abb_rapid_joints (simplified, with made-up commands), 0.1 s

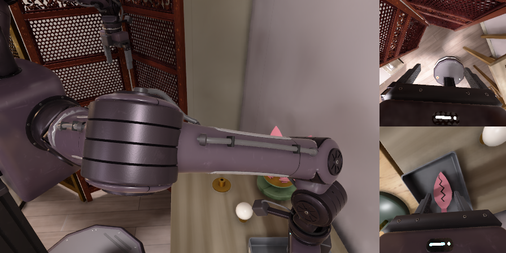R joints 27 124 -59 94 -60 28 -31, 230 -656 31, 0 0 -100, 95 31 0, 57. L joints 150 22 -131 95 -75 52 150, 480 146 237, 0 0 -100, 0 -100 0, 110. Torso joints 543. Base. Camera -110 -655 577, 65 51 -57, 60 -80 -3
T_ROB_R: MoveAbsJ [27.1,123.6,-59.2,94.1,-60.0,27.6,-30.7], v10, fine, tool0;
T_ROB_R: g_MoveTo 57.2;
T_ROB_L: MoveAbsJ [149.5,21.5,-131.0,94.9,-74.6,52.2,150.1], v10, fine, tool0;
T_ROB_L: g_MoveTo 110.0;
Set_torso [543.4];
Set_base [0.0,0.0,0.0];

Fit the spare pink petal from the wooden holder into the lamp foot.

T_ROB_R: MoveAbsJ [26.1,127.1,-55.3,94.0,-63.6,31.1,-32.2], v200, fine, tool0;
T_ROB_L: MoveAbsJ [149.5,21.6,-131.0,94.9,-74.6,52.2,150.1], v10, fine, tool0;
Set_base [-0.2,0.0,0.0];
